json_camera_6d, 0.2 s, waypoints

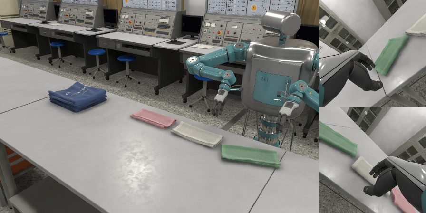R 335 39 1555, -10 95 29, -60 17 -78, 40, tips 15 19 124, 21 74 125, 4 74 125. L 608 107 1363, -10 95 29, 61 -17 78, 50, tips 15 -14 124, 21 -79 125, 4 -79 126. Base. Camera 1598, 0 -91 -42
{"right": {"position": [0.335, 0.039, 1.555], "rotation": [0.791, 0.256, -0.556, -0.604, 0.174, -0.778], "gripper": 0.040, "thumb": [0.015, 0.019, 0.124], "index": [0.021, 0.074, 0.125], "middle": [0.004, 0.074, 0.125]}, "left": {"position": [0.608, 0.107, 1.363], "rotation": [-0.788, -0.254, 0.561, 0.608, -0.174, 0.775], "gripper": 0.050, "thumb": [0.015, -0.014, 0.124], "index": [0.021, -0.079, 0.125], "middle": [0.004, -0.079, 0.126]}, "base": [0.000, 0.000, 0.000]}

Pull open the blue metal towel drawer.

{"right": {"position": [0.335, 0.039, 1.555], "rotation": [0.792, 0.255, -0.555, -0.602, 0.174, -0.779], "gripper": 0.040, "thumb": [0.015, 0.019, 0.124], "index": [0.021, 0.074, 0.125], "middle": [0.004, 0.074, 0.125]}, "left": {"position": [0.608, 0.107, 1.364], "rotation": [-0.788, -0.253, 0.561, 0.608, -0.174, 0.775], "gripper": 0.050, "thumb": [0.015, -0.014, 0.124], "index": [0.021, -0.079, 0.125], "middle": [0.004, -0.079, 0.126]}, "base": [-0.002, -0.025, 0.000]}
